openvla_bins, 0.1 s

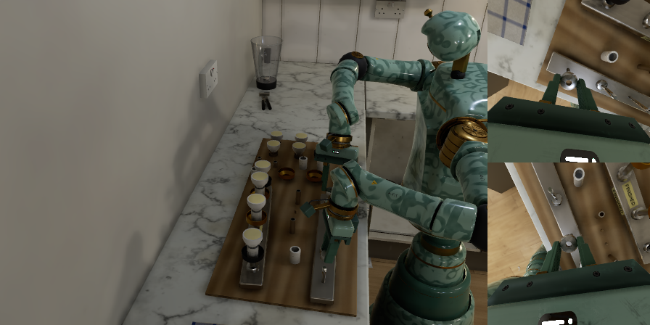R 247 70 1355, -9 97 24, -93 -17 32, 32. L 203 217 1171, -14 85 51, -1 -52 86, 33. Base. Camera 1821, -1 -86 -51

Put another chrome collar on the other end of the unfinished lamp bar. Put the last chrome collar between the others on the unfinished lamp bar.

128 130 129 128 128 128 1 128 128 128 128 128 128 0 128 128 128
